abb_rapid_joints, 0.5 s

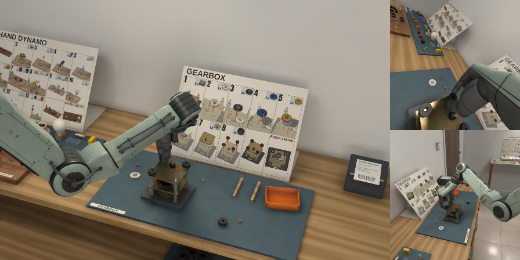R joints 45 28 85 38 -101 -67, 565 -313 981, 1 0 -100, 84 54 1, 10, tips 20 37 148, 21 76 150, 8 54 76, -14 51 68. Torso joints 736. Camera -777 -711 1944, 83 19 -53, 25 -97 4
MoveAbsJ [45.5,28.5,84.5,37.5,-101.1,-66.9], vmax, fine, tool0;
g_MoveTo 9.6;
Set_thumb [19.9,36.6,148.0];
Set_index [21.4,76.3,150.1];
Set_middle [8.2,54.2,75.8];
Set_ring [-13.6,51.3,67.6];
Set_torso [735.7];

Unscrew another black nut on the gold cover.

MoveAbsJ [45.0,24.2,91.6,33.6,-95.5,-54.0], vmax, fine, tool0;
g_MoveTo 13.2;
Set_thumb [20.3,34.3,148.1];
Set_index [21.3,79.1,150.4];
Set_middle [8.2,53.9,76.1];
Set_ring [-13.6,51.3,67.5];
